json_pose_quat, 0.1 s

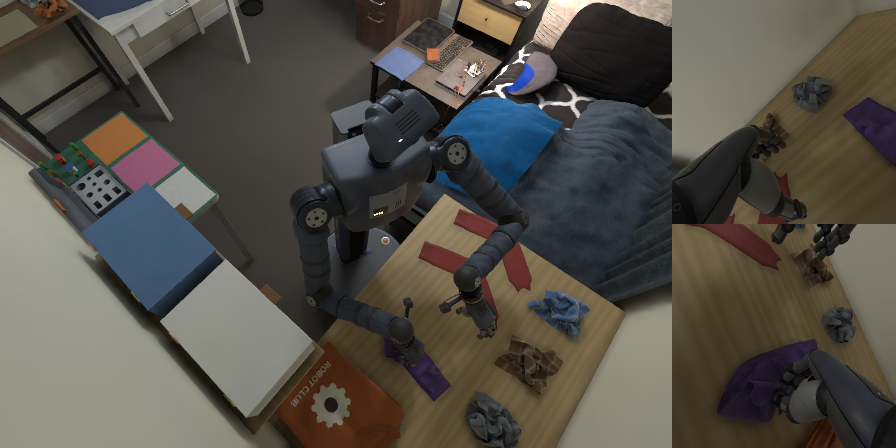R 493 -106 50, -11 -33 -94, 64 70 -32, 1, tips 17 42 123, 22 58 126, 4 57 126, -13 51 122, -28 53 109. L 517 119 122, 0 0 -100, -97 -26 0, 80, tips 15 1 125, 21 -94 126, 4 -94 125, -13 -94 122, -28 -94 107. Base. Camera 553 -333 1310, -41 15 -90, 41 91 -3
{"right": {"position": [0.493, -0.106, 0.050], "rotation": [0.008, 0.344, 0.922, -0.179], "gripper": 0.001, "thumb": [0.017, 0.042, 0.123], "index": [0.022, 0.058, 0.126], "middle": [0.004, 0.057, 0.126], "ring": [-0.013, 0.051, 0.122], "little": [-0.028, 0.053, 0.109]}, "left": {"position": [0.517, 0.119, 0.122], "rotation": [0.001, 0.793, -0.609, -0.002], "gripper": 0.080, "thumb": [0.015, 0.001, 0.125], "index": [0.021, -0.094, 0.126], "middle": [0.004, -0.094, 0.125], "ring": [-0.013, -0.094, 0.122], "little": [-0.028, -0.094, 0.107]}, "base": [0.000, 0.000, 0.000]}

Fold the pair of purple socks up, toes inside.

{"right": {"position": [0.501, -0.096, 0.042], "rotation": [-0.008, 0.348, 0.919, -0.184], "gripper": 0.000, "thumb": [0.016, 0.052, 0.119], "index": [0.020, 0.049, 0.122], "middle": [0.004, 0.052, 0.123]}, "left": {"index": [0.021, -0.093, 0.126], "middle": [0.004, -0.093, 0.125], "little": [-0.028, -0.096, 0.107]}}
